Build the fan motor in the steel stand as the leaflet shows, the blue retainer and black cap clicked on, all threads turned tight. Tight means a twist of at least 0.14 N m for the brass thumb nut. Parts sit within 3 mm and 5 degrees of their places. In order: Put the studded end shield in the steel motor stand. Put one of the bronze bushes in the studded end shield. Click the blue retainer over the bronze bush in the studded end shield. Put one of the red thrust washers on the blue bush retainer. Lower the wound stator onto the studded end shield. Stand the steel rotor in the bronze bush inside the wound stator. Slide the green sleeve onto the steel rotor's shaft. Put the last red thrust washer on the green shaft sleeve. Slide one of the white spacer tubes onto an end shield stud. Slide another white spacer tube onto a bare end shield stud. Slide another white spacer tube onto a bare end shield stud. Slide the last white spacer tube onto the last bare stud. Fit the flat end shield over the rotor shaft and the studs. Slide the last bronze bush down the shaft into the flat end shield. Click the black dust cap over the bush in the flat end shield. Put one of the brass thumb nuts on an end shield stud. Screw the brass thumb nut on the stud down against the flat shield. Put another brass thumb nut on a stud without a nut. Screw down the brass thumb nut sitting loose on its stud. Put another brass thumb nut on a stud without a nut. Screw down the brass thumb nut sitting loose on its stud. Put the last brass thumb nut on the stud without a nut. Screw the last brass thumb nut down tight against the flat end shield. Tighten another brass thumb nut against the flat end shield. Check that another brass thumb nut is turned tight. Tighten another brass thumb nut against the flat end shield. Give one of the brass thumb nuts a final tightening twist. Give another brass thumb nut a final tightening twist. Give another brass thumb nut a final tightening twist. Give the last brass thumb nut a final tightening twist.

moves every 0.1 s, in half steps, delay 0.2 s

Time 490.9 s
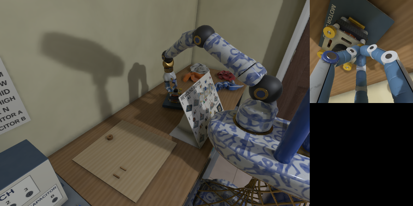C532 R528641519512599507407508535000t500491647i506501646m494503646e556538454

R504520501513610507500
R502520500513610507500t500508497i492499498e469524482
R500520502513610505500t500508497
R500520502513610505500t500509497i492499498m507496497
R501520502515610508500
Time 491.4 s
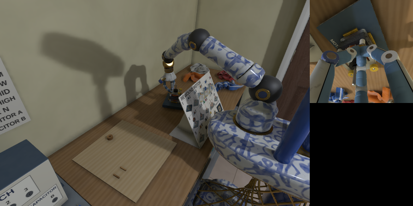C532 R528641519512599507482496598000t500491647i505500644m495503646e550541449

R501520502515610508500
R501520502513610507500
R501522502513610505500
R501522502513610505500
R501522502515610508500
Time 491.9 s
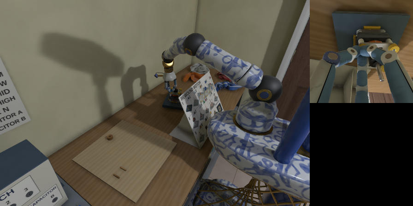C532 R528641519512599506575487564000t500492648i506501646m495505646e545545445

R501522502515612508500i491497496
R501522502513610505500
R503522503513612505500e478538489
R503522503513602505500
R505522503507566504500
